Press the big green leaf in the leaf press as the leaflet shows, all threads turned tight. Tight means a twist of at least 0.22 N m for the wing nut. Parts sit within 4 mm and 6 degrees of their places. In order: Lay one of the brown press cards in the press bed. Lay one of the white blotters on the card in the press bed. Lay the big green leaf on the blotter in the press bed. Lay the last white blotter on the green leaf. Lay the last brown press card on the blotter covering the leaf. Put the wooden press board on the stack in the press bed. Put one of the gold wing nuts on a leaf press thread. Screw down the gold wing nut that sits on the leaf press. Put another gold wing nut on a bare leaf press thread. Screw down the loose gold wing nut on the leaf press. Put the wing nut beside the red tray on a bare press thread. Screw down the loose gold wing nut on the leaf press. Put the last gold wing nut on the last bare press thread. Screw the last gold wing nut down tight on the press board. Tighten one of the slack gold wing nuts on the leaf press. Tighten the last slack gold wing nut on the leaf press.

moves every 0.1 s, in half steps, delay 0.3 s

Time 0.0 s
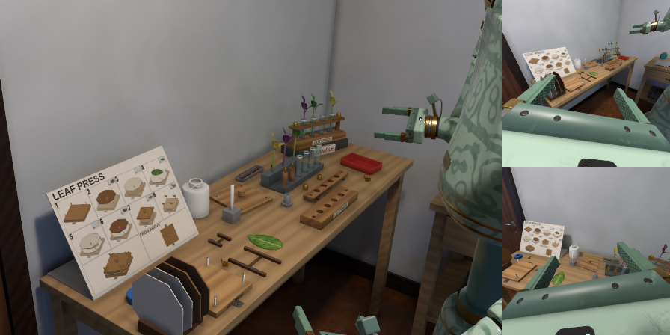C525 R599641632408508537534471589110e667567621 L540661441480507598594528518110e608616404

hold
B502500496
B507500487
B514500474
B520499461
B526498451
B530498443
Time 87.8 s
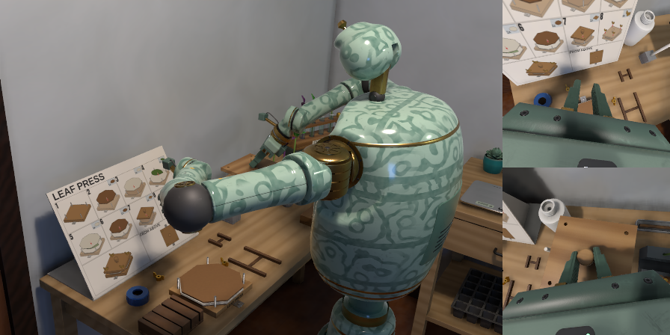C525 R512694669440579514523500597027e608626691 L457689572472579554589500546022e477629472

hold
hold
hold
hold
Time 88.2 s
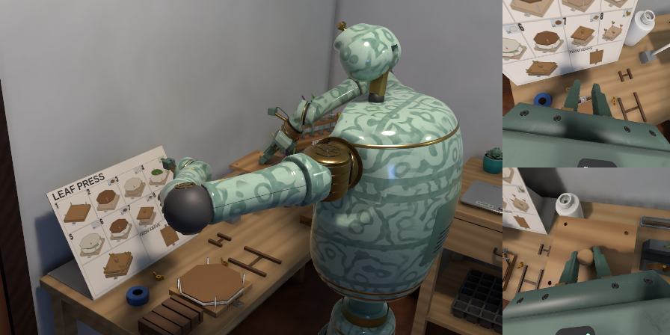C525 R517689663440579512519500598027e610624691 L457689572472579554589500546022e477629472

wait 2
B499502500
B497506500
B495512500
B492519500
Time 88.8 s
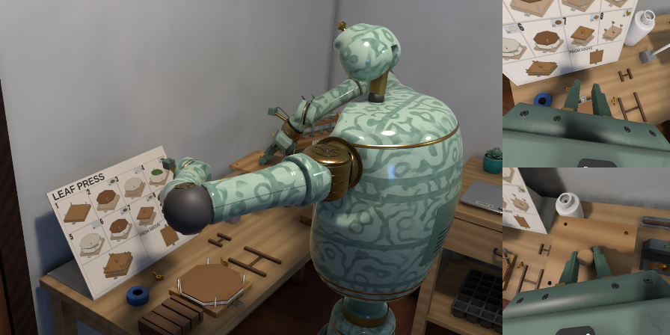C525 R517689663440579512519500598027e610624691 L457689572472579554589500546022e477629471

R499496496 B489526499
B487531499
B485536499
B483540499
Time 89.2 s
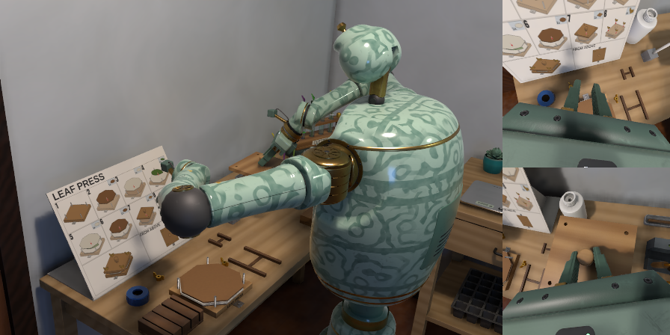C525 R516689656440579512519500598027e608624683 L455689566472579554589500546022e476629463

B482543499
B481545499
B481545499
B480545499
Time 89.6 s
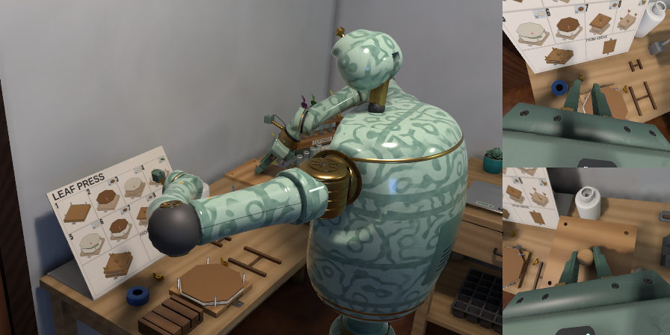C525 R513689639440579512519500598027e605624664 L452689549472579554589500546022e472629446

B481543499
B482542499
B484538500
B486534500
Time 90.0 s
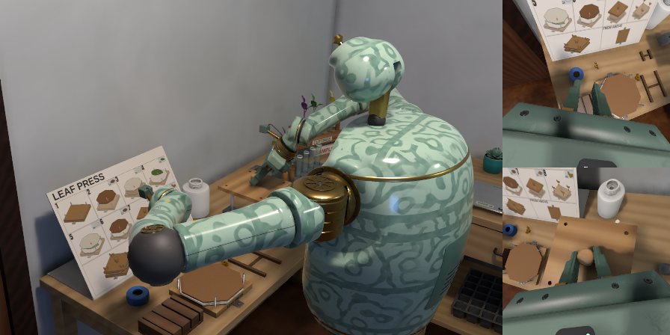C525 R509689619440579512520500598027e602624644 L448689529472579555589500546022e468629426

B488529499
B490523499
B493516500
B496509500
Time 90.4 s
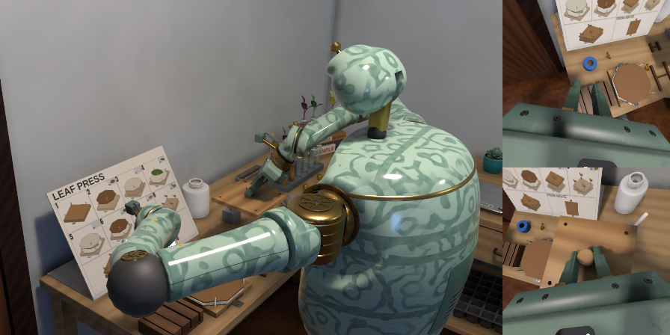C525 R505689602440579512520500598027e598624628 L445689512472579555589500545022e464629410

hold
hold
hold
hold
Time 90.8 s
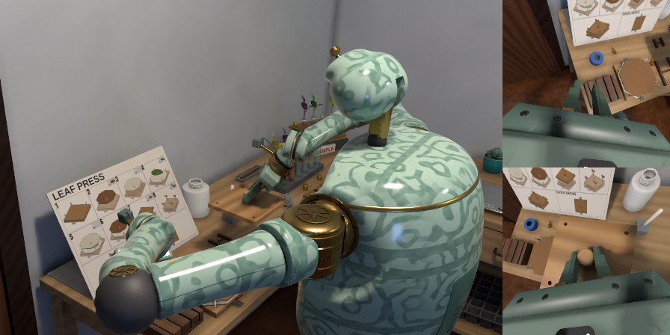C525 R504689595440579513520500598027e598624623 L443689505472579555589500545022e463629405

hold
R494506486
R483514470
R472526451
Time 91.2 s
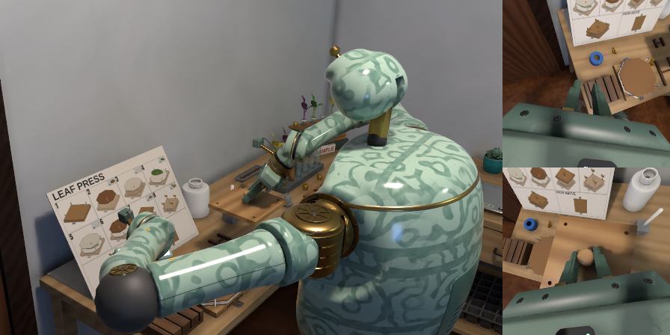C525 R505689596440579512520500598027e598624623 L444689506472579555589500545022e463629405

R463534433
R457540423
R457542419
R457546419
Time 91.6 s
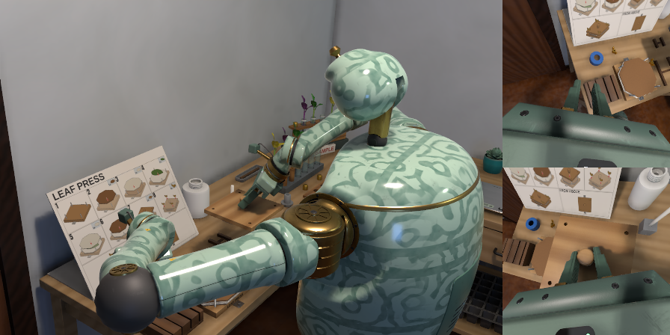C525 R500693588440579513520500598027e585627622 L444689506472579555589500545022e463629405

R457552419
R463562431
R475566449
R487554471
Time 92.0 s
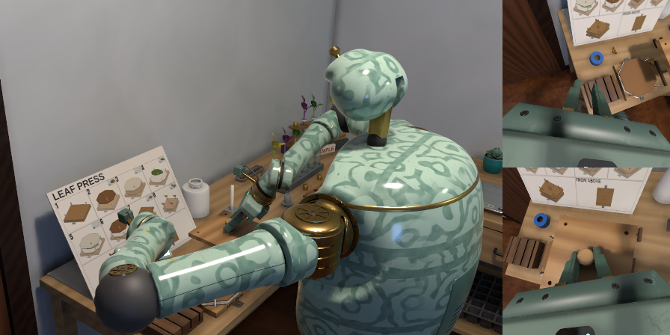C525 R490703571440579513520500598027e565636615 L444689506472579555589500545022e463629405

R494536486
R499518496
hold
R502498501499500502500
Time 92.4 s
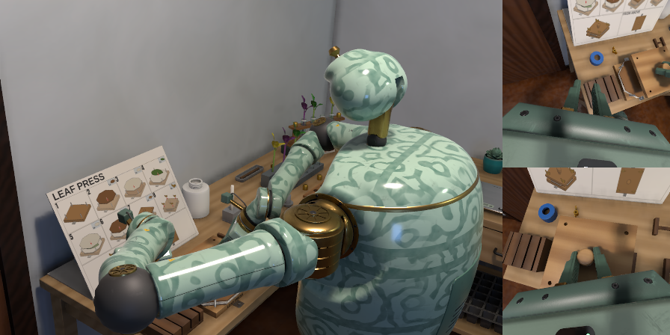C525 R485716562440579513520500598027e557645609 L443689506472579555589500545022e463629405

hold
hold
hold
hold
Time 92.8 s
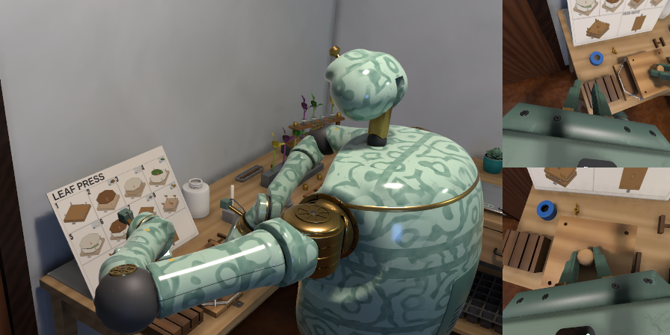C525 R485718561440579512520500598027e558646609 L443689506472579555589500545022e463629405

hold
hold
hold
R502496501
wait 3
R498500493
R496502486
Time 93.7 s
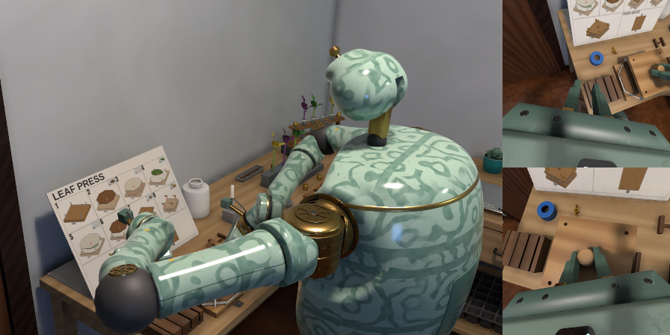C525 R485717561440579512520500598027e558646609 L443689506472579555589500545022e463629405

R490504478
R487506473
R488506476
R494504484
R498500491
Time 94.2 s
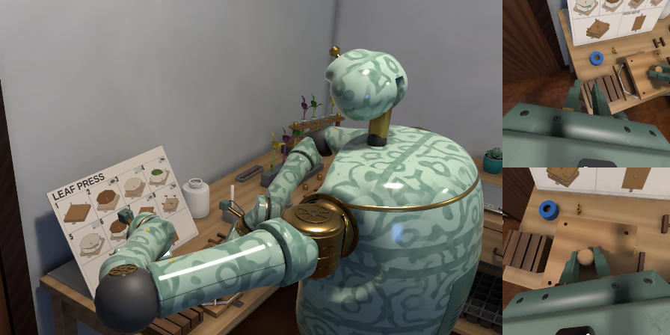C525 R483718558440579512520500598027e554648606 L444689506472579555589500545022e463629405

R501498498
hold
hold
hold
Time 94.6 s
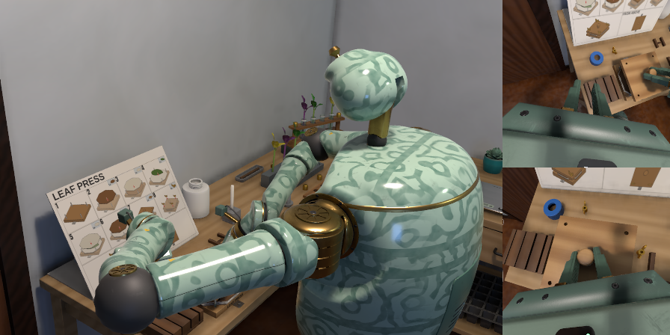C525 R482719555440579512520500598027e553649604 L444689506472579555589500545022e463629405

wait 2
R500500500
R500504500
R502510499
R502512499
R501510498
R500506500
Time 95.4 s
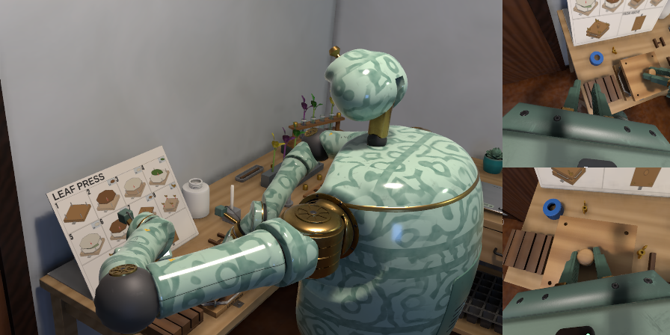C525 R482721555440579512520500598027e553649604 L443689506472579555589500545022e463629405

hold
hold
R502498499
hold
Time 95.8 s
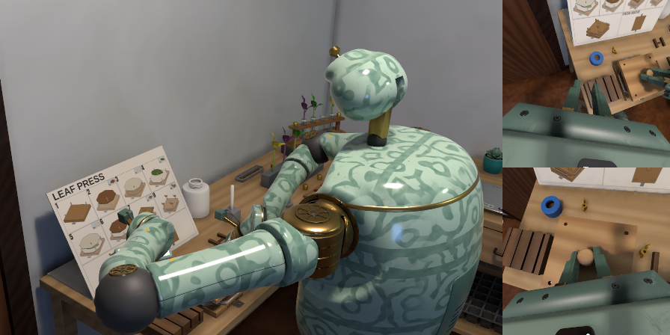C525 R482722555440579512520500598027e553651604 L443689506472579555589500545022e463629405

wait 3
R500502500 L503504511498496499512
R500506500 L502512528499492498500
R502510501 L504524551497486497500
R502512501 L507532569493480494500
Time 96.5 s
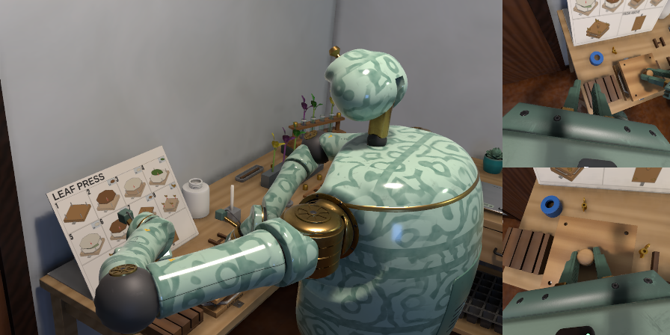C525 R482723555440579512520500598027e553651604 L444689507472579554589500546034e463629406

R500510500 L508538581491474493500
R500508500500500500523 L509540586493472494500
L510540588493472494500
R504498499 L510540588491472493500
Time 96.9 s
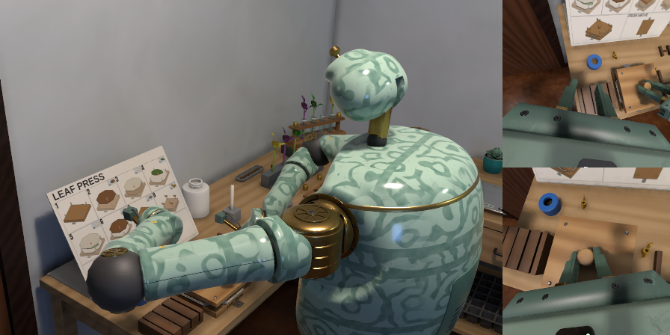C525 R482725555440579512520500598027e553652603 L445696520468583547581498558034e455632425

R509486498 L510542590491472493500
R515470500 L510544594493472494500
R525452507 L511542593493472494500
R534440520500498500500 L511542586493474494500
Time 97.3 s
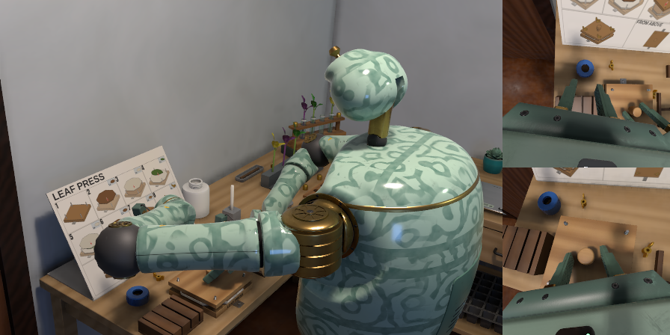C525 R483725555440579512520500598050e553652603 L446705540464587535567498574034e453637452

R540442543 L510546574493476494500
R542448564501496498500e564444552 L508548559493478496500
R544452579e581442552 L506540539497482497500
R544450587500496500500e596444548 L502528521499488498500
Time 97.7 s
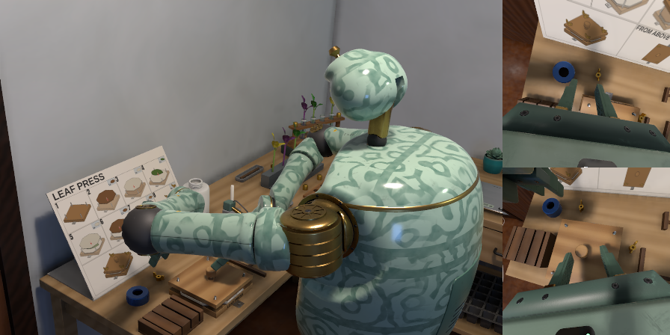C525 R489713560439579512519500598050e559645610 L448715558463590523551499586034e461643477

R545452590500494500500e607448541 L500514506
R545452590500494500500e610450531
R543452589500496500500
R542456585501496498500 L498498499
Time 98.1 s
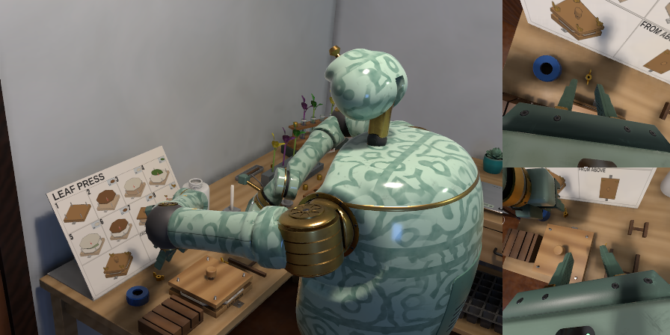C525 R498703578439579510516500599050e579633620 L449722564463591517543500590034e467647486

R539458582501496498500
R537460575500496500500
R529470558
R520480539
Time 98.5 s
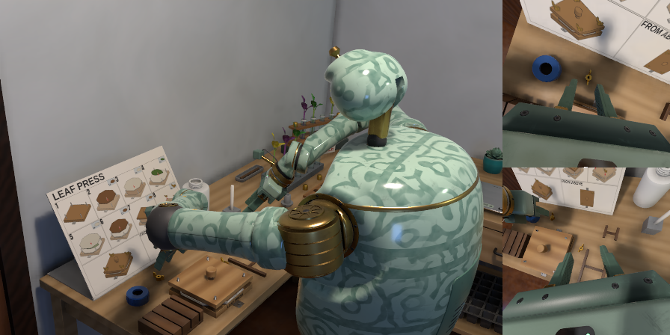C525 R507694596439579507512500599050e601625623 L449722564463591518543500590034e466648486

R509488519
hold
hold
hold
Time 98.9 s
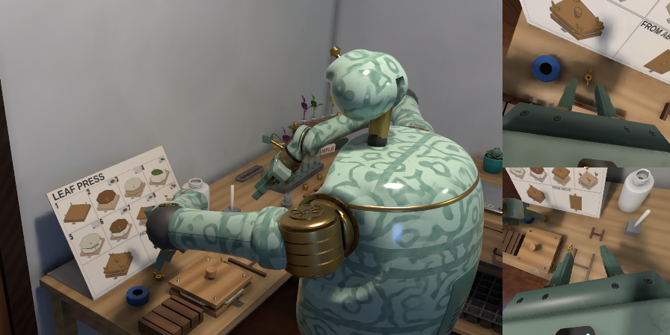C525 R512689606439579507511500599050e611623622 L449722564463591518543500590034e466648486

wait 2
R502500501500498500500
hold
R500498500
hold
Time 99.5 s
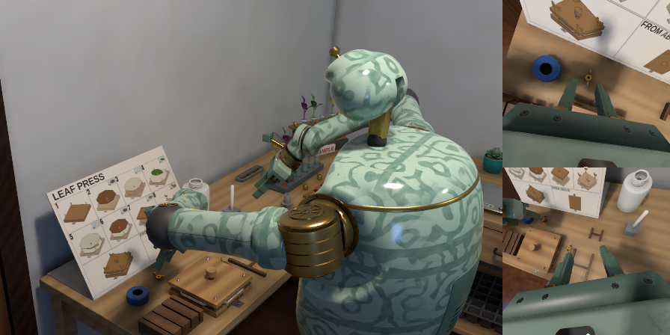C525 R512689606439579506511500599050e611623622 L449722564463591518543500590034e466648486

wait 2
L496510505
L489524509500502500500
L483540516
L478550519500502500500
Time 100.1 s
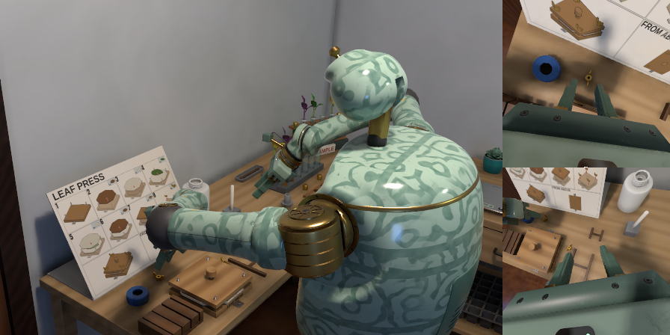C525 R512689606439579506510500599050e611623622 L449722564463591518543500590034e467648486

L485546515
L491534508
L497520503
L498512499
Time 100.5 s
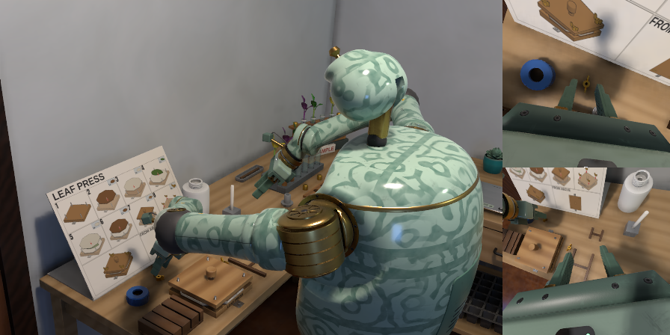C525 R512689606439579506510500599050e611623622 L445731568464592517544500590034e473655491

hold
hold
hold
L500498500500502500466
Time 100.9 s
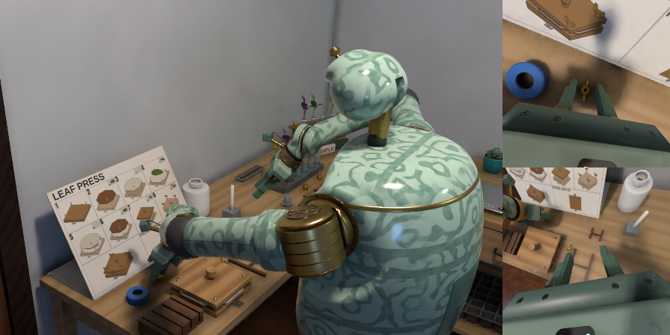C525 R512689606439579506510500599050e611623622 L444735568464592518544500590034e475657492

hold
hold
hold
hold
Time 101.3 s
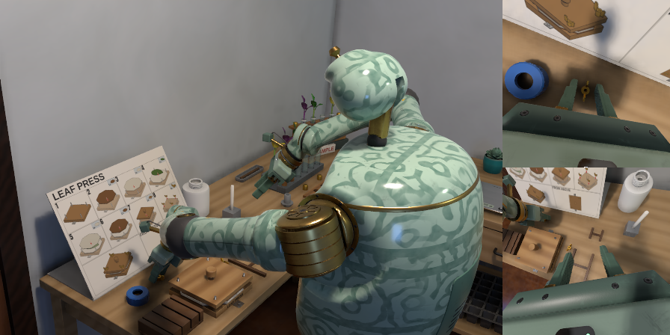C525 R512689606439579506510500599050e611623622 L444735568464592518545500589014e475657492

hold
L501486498
L502470499
L505446497500504500500e471462484
L509426490500510500500e458448471
L521422477500522500500
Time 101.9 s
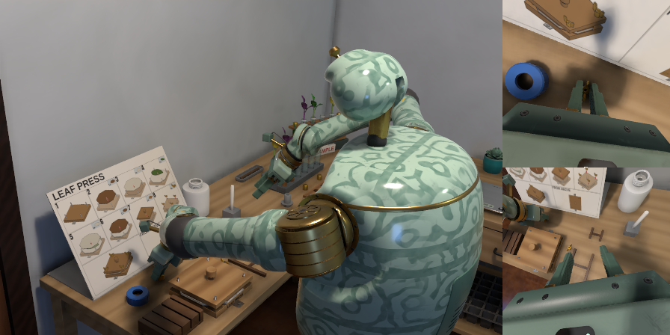C525 R512689606439579506510500599050e611623622 L444733568464591518545500589014e473655491

L536434460501532498500
L551458444499538498500
L560482434499538498500
L560504436499536498500
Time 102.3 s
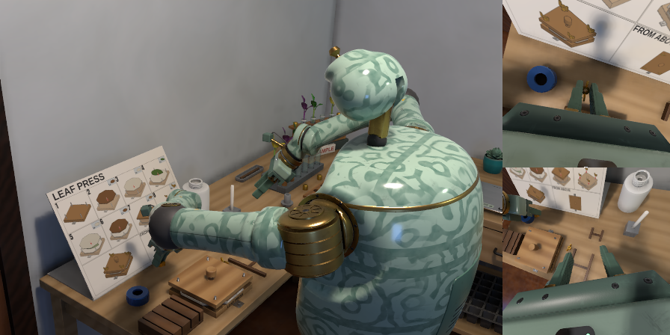C525 R512689606439579506510500599050e611623622 L448719565466591523555500583014e463645482

L554518443498532499500
L538524461500524500500
L523522477501516498500
L510512488
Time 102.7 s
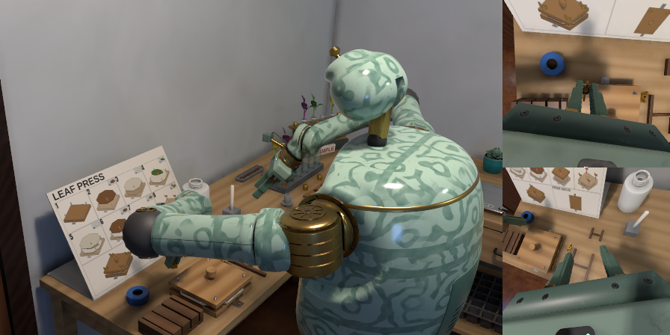C525 R512689606439579506510500599050e611623622 L460716552473591531575500566014e457644468

L504504495
hold
hold
hold
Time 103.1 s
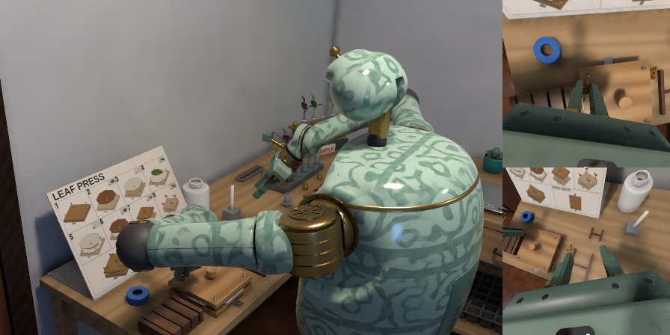C525 R512689606439579506510500599050e611623622 L464720548477592533581500558014e456645464

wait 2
L496502507
L491504516499500502500
L485506523
L484506527
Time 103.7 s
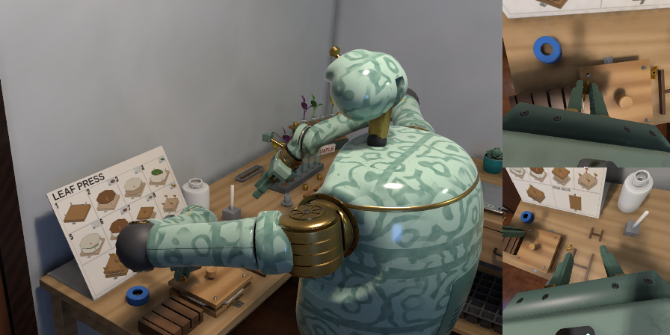C525 R512689606439579506510500599050e611623622 L463720548477592533581500558014e457646465

L488506521
L494504513
L498508506
L500514500500502500500
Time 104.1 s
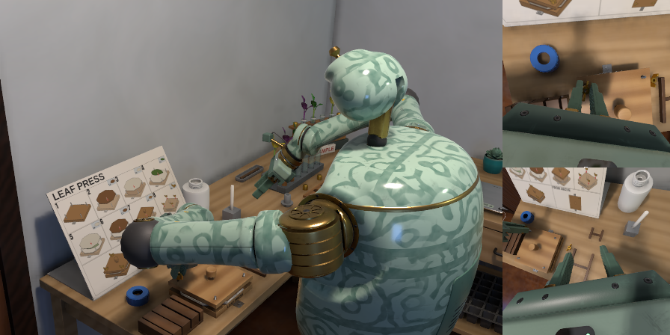C525 R512689606439579506510500599050e611623622 L460722554476592532581500558014e458647469

L501512498500512500500
L500508500500522500500
L502506501500530500500
L502506501500534500500
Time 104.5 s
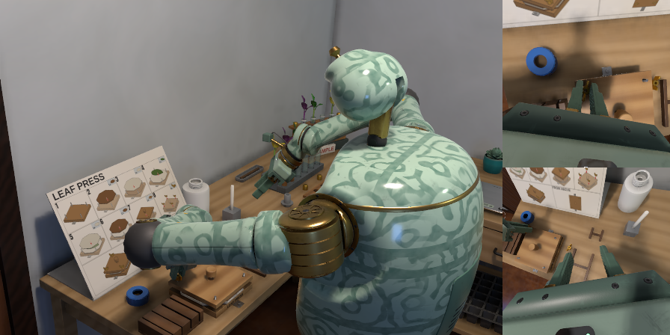C525 R512689606439579506510500599050e611623622 L460724554477592533583500555014e459648469

L502502501500528500500
L500496500500518500500
L500492500500510500500
L500488500
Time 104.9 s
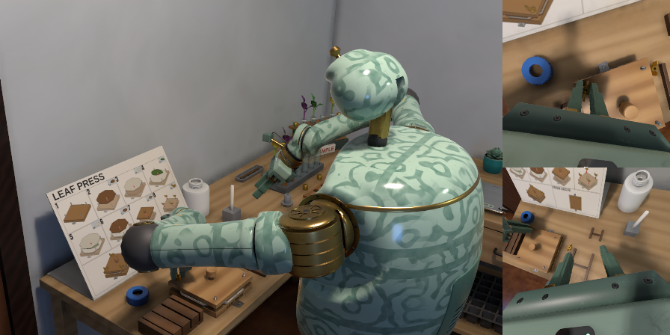C525 R512689606439579506510500599050e611623622 L460724554485591537593501536014e458648467

hold
hold
L500488500502500501528
hold
hold
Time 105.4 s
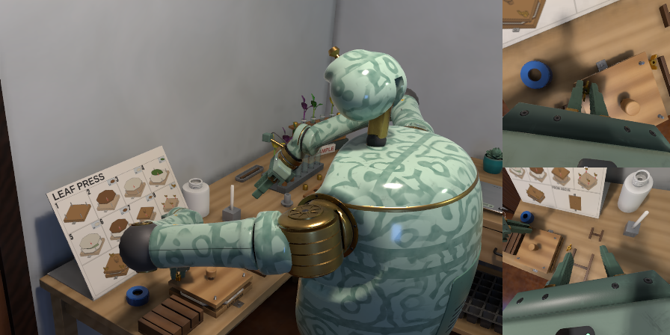C525 R511689606439579506510500599050e611623622 L461724554487592537595500532014e458647467

hold
L501502498494498498500
L501504496489492495500
L502504494482486491500
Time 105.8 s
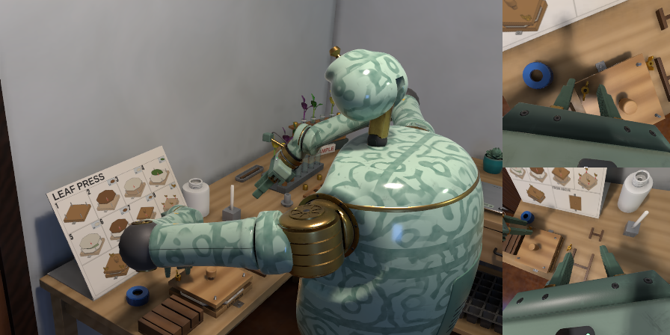C525 R512689606439579506510500599050e611623622 L460722555486591538595500532042e457647466

L502506494473480486500
L502504494467476484500
L504504493466474482500
L504502493471478485500
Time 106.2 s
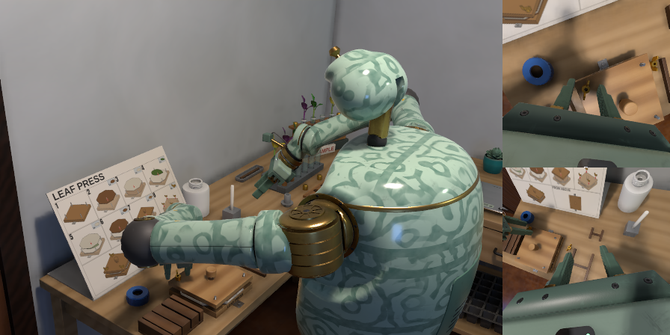C525 R512689606439579506510500599050e611623622 L460723554489595528592499539042e459645472

L504500495478482490500
L503500488486488492500
L501500473493496496500e494490492
L500500465
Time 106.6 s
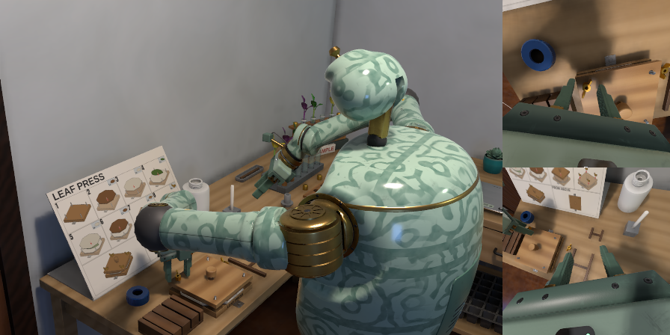C525 R512689606439579506510500599050e611623622 L461724553498600505584499555042e464644483

L499498468
L491500474
L476500476
L470500481
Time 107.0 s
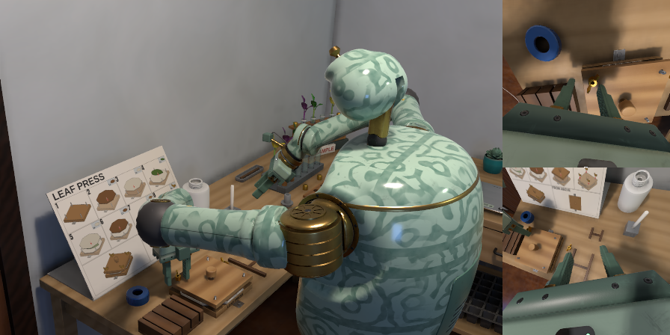C525 R512689606439579506510500599050e611623622 L461724547500600500582500558042e461643479

L472500490
L472500511
L469500537
L473500544
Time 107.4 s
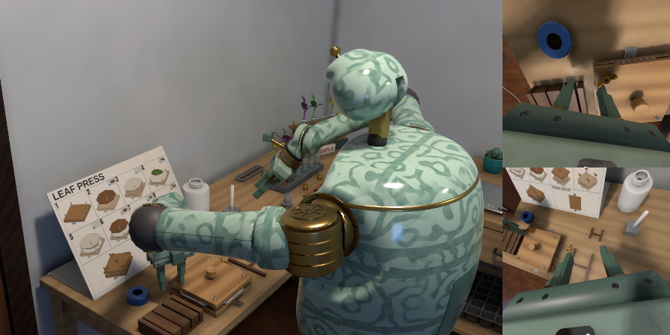C525 R512689606439579506510500599050e611623622 L456724543500600500582500558042e460643476

L486498535
L507498527
L524498524
L532498519
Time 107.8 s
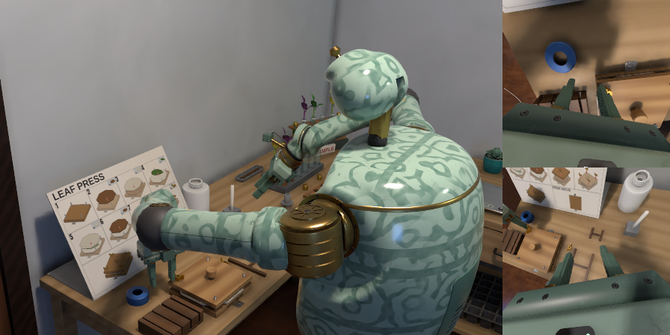C525 R512689606439579506510500599050e611623622 L451724550501600499582500558042e464645483

L533498509
L532498490e489488487
L533500464e476482468
L530500454
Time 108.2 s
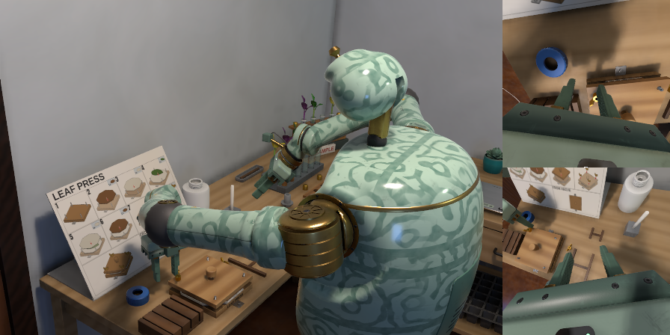C525 R511689606439579506510500599050e611623622 L455724554500600500582500558042e466646486

L516498459
L494498471
L476500474
L468500481
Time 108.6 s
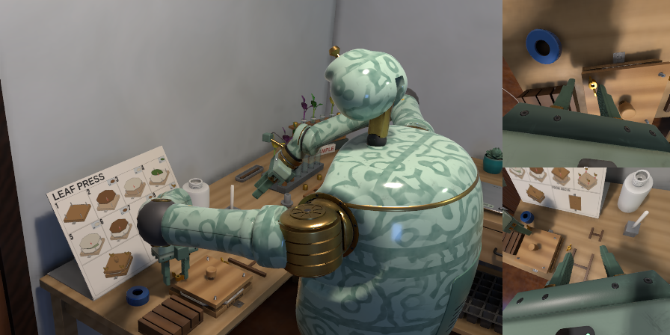C525 R512689606439579506510500599050e611623622 L461724548500600500582500558042e461643479

L470500489
L470500510
L467500536
L473500544
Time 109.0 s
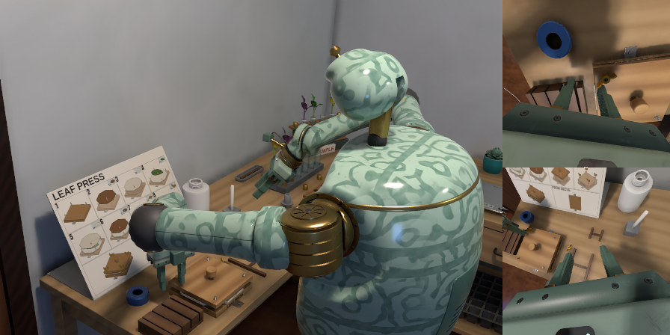C525 R512689606439579506510500599050e611623622 L457724543500600500582500558042e460643476

L488498536
L509498527
L524498524
L532498519
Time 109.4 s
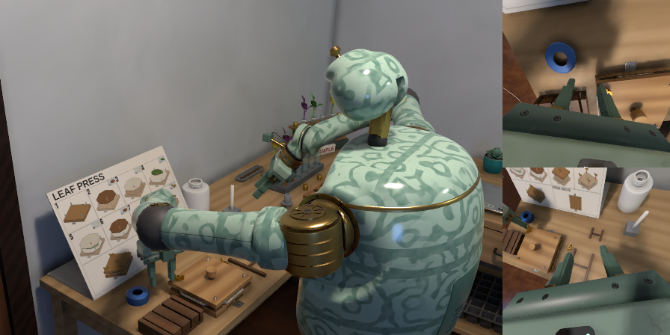C525 R512689606439579506510500599050e611623622 L451724550501600499582500558042e464645484

L531498509
L532498490
L534500462e475482464
L530500452
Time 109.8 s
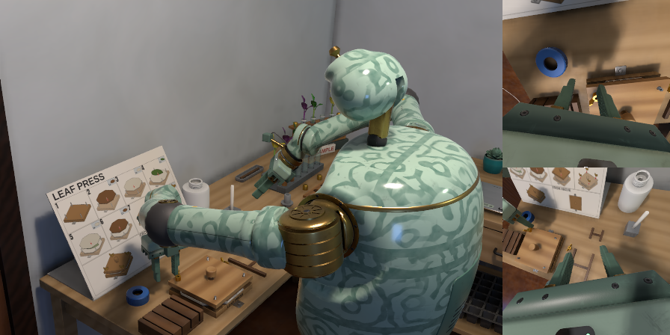C525 R511689606439579506510500599050e611623622 L455724554500600500582500558042e466645486

L515498461
L493498473
L476500474
L469500479
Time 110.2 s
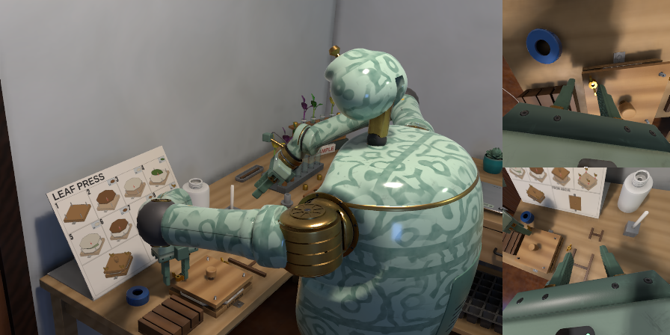C525 R512689606439579506510500599050e611623622 L461724547500600500582500558042e462643479

L470500489
L470500510
L467500536
L473500544
